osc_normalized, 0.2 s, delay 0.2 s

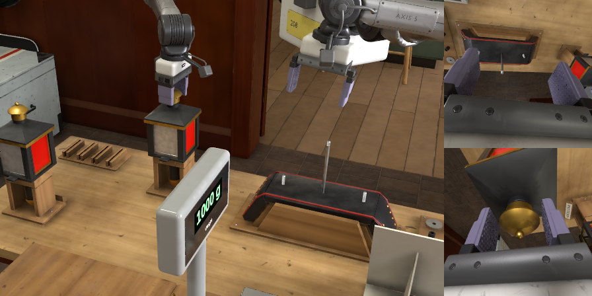R 512 27 1091, 3 -5 -100, 80 60 -1, 60. L 384 454 1243, 15 -1 -99, 63 -77 10, 94. Base. Camera 1036 1287 1681, -41 -77 -48, -89 46 2

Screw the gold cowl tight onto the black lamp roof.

[0.002, -0.003, -0.003, 0.005, 0.009, 0.292, -0.27, 0.000, 0.000, 0.000, 0.000, 0.000, 0.000, -1.00, 0.000, 0.000, 0.000]
